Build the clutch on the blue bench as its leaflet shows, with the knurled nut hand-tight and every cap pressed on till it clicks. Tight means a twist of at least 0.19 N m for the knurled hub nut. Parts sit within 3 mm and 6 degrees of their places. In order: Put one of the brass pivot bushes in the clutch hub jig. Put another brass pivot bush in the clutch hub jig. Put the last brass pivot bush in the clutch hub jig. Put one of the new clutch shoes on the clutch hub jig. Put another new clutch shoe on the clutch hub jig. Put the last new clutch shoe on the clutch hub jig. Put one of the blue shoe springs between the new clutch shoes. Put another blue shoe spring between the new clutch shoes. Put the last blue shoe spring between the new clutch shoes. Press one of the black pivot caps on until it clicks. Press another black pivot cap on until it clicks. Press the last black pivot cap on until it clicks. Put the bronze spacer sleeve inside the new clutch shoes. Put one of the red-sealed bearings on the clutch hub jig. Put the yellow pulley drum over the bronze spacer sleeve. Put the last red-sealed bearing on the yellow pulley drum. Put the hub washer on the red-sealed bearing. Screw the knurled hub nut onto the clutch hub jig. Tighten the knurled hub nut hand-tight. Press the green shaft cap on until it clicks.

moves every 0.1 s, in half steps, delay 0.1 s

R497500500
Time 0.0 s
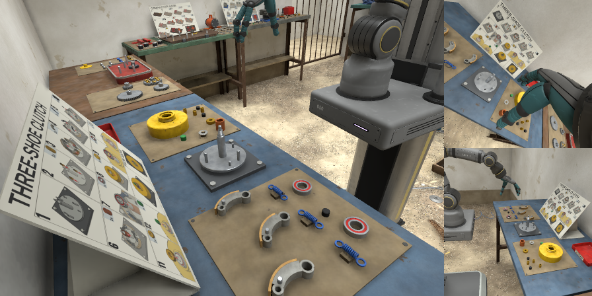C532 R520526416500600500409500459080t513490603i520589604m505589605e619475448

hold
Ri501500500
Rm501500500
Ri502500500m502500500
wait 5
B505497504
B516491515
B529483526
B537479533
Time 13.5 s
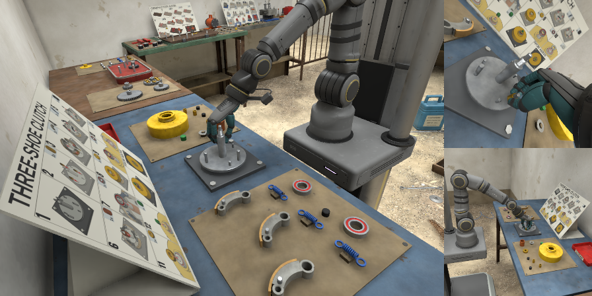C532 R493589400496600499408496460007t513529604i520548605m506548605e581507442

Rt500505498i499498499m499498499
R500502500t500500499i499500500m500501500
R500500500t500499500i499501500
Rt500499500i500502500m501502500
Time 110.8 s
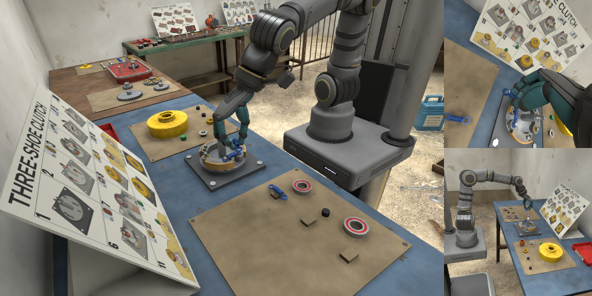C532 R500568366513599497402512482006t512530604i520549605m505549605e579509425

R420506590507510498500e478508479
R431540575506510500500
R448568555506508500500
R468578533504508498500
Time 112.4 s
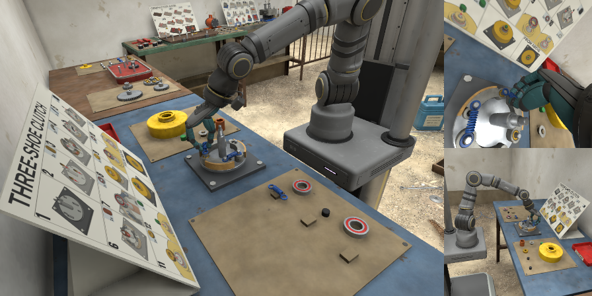C532 R482584387508600501400508496006t512530604i520549605m505549605e575513415

hold
hold
hold
R500502500t502510497i498494498m500495497
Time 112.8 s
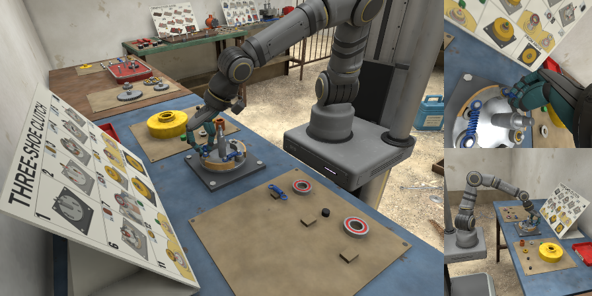C532 R482585387508600501400508496006t512530604i520549605m505549605e575513415

Rt501503499i499498499m500498499
Rt500499500i500501500m500501500
R499498501t500499500i501501500m500502500
R499494501t500499500i501502500m500503500
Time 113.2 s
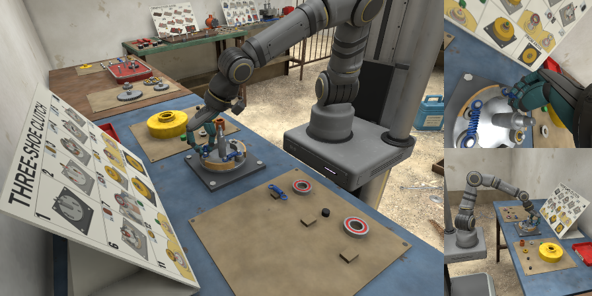C532 R483586387508600501400508496009t513528604i520550605m505550605e575513415

R499486501t500498500i500503500m500503500
R500464500500496500500t500497500
R503442497500494500500t500498500i500502500e505486532
R517420485500486503500
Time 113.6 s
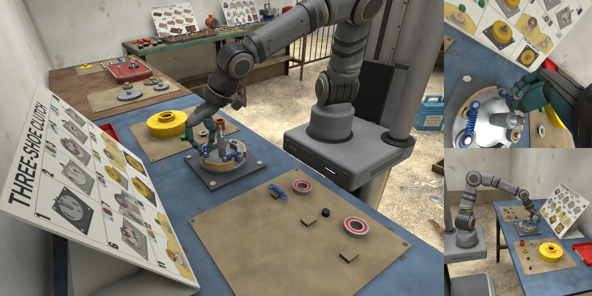C532 R483580386508600501401508494015t512526604i520553605m505553605e576512417

R533410474500480503500t500499500i500501500m500501500
R560430455499476504500e509476589
R579464440500472503500e479482615
R590502431500470503500e459492610
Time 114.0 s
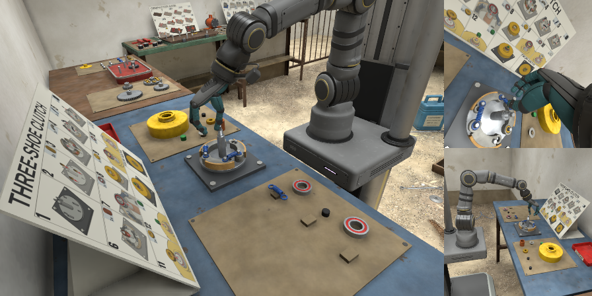C532 R490568381505600501402506483016t512525604i520554605m505554605e578509427

R592522427499470504500
R593532426497470506500
R594536427496470504500
R592542430497472503500
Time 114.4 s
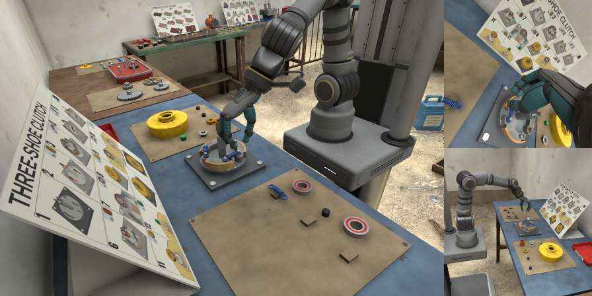C532 R506572368502600502406503465016t512525604i520554605m505554605e572508442

R585546434497474503500
R567546447497480503500
R547542465499484501500
R522530482
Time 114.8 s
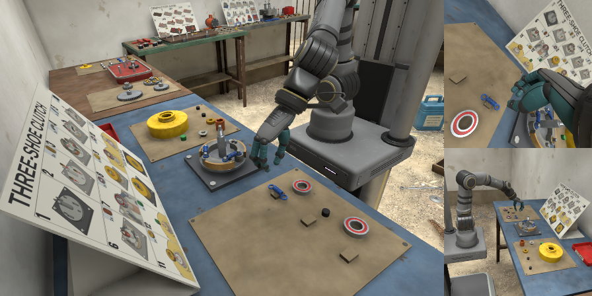C532 R520580357500600500412500452016t512525604i520554605m505554605e574508439

R508518494
hold
R499502501
hold
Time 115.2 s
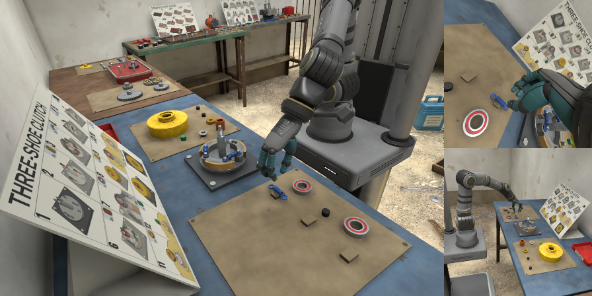C532 R523583355500600500414500450016t512525604i520554605m505554605e576508437

hold
R499518501t500498500i500502500m500502500
R499538501499498499500
R499552501
R499552501
R499540501
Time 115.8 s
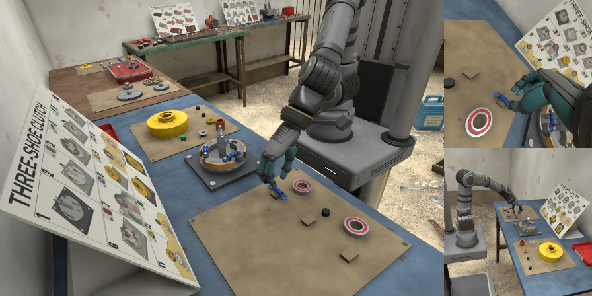C532 R523588355500600500414500449020t512523604i520556605m505556605e578508433

R499526501
R499514501
hold
hold
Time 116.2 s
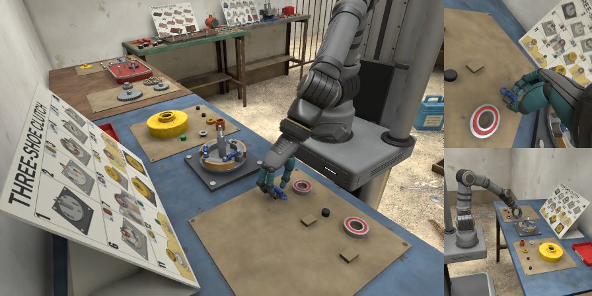C532 R523594355500600500414500449020t512523604i520556605m505556605e582508428

hold
Rt500503500i500497500m500498500
Rt500505500i500495500m500496500
Ri500495500
Rt500505500i500494500m500501500
